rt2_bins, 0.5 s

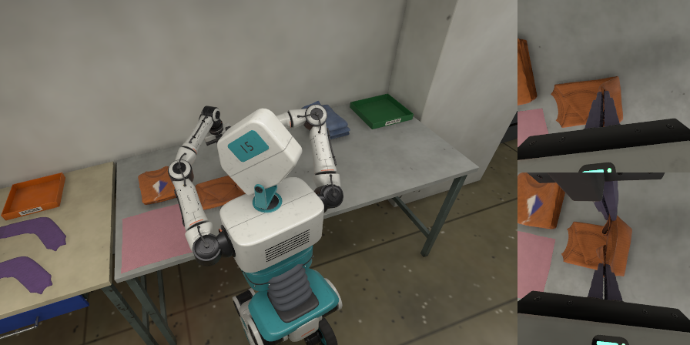R 431 -11 974, 29 9 -95, -9 -99 -12, 4. L 563 -21 972, 9 -13 -99, -12 -99 12, 4. Base. Camera -613 304 1936, 68 -28 -67, -45 -89 -8

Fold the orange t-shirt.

0 126 108 128 127 129 115 249 126 101 128 128 129 115 250 128 128 139
